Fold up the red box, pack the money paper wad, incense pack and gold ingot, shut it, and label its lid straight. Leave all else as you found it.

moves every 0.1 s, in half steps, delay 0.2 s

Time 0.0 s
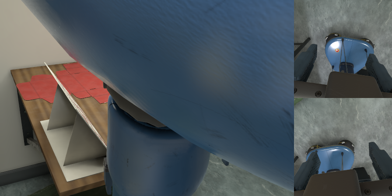C526 R581654464500600500596500528094e600602386 L495643416500600500596500528094e503608340

hold
B500499501
B501496502
B503492504
B504487507
B505483510
B506479512
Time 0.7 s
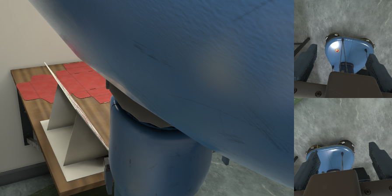C526 R582653466500600500596500529094e602602389 L496643417500600500596500529094e506608341

B508475513
B509472515
B510468518
B511464521
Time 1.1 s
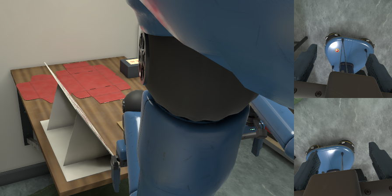C526 R585654473500600500594500533094e608602396 L502643420500600500594500533094e514608345

B513460523
B514458524
B515455525
B516451527
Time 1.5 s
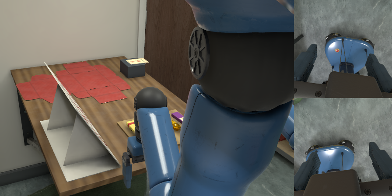C526 R589654483500600500592500538094e617602410 L508643425500600500592500538094e527608352

B517448529
B518446531
B519443532
B519441533
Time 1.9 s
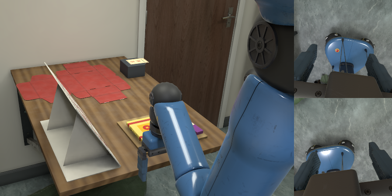C526 R593654500500600500588500547094e628602428 L519643435500600500588500547094e543608362

B520439534
B521437536
B522435537
B522434537
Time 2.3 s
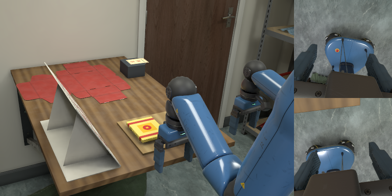C526 R596654516500600500583500555094e639602451 L529643445500600500583500555094e561608377

B523432538
B523431539
B523431539
B524431539
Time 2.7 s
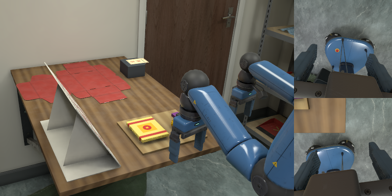C526 R598654537500600500576500565094e647602478 L539643458500600500576500565094e580608395

B524430540
B523430540
B523430539
B524431539
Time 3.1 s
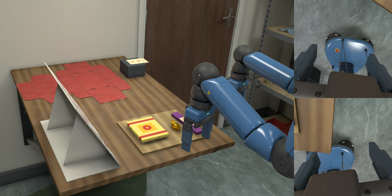C526 R596654559500600500568500574094e653602506 L548643474500600500568500574094e596608416

R500500500 B523432539
B522433538
B522434537
B522435536
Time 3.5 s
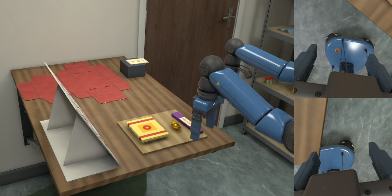C526 R592654584500600500557500582094e655602535 L555643492500600500557500582094e610608438

B521436536
B520439535
B520441534
B519443532
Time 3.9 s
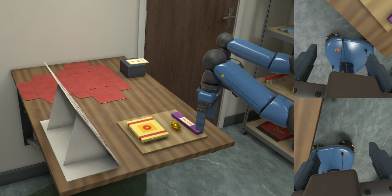C526 R587654600500600500549500587094e654602561 L559643506500600500549500587094e620608460

B518445531
B517448529
B516451527
B515454526
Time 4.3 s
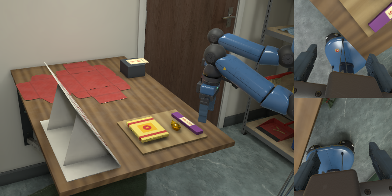C526 R580654617500600500540500592094e651602584 L562643520500600500540500592094e626608480

B514457524
B512460522
B511464520
B510468518
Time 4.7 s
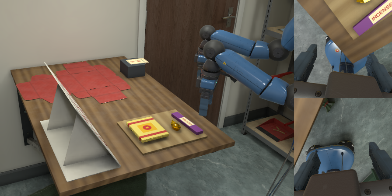C526 R572654631500600500532500595094e647602602 L563643533500600500532500595094e630608496

B509472516
B508475514
B507479512
B505483510
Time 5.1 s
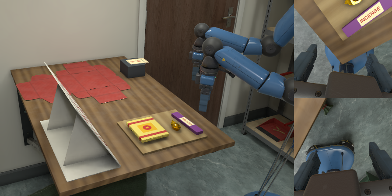C526 R568654639500600500527500596094e643602613 L563643540500600500527500596094e632608507

B504487507
B503492504
B501496502
B500497502
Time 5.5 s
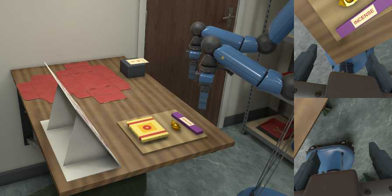C526 R565654642500600500525500597094e641602619 L563643544500600500525500597094e632608512

B502494504
B506489507
B509482510
B511475514
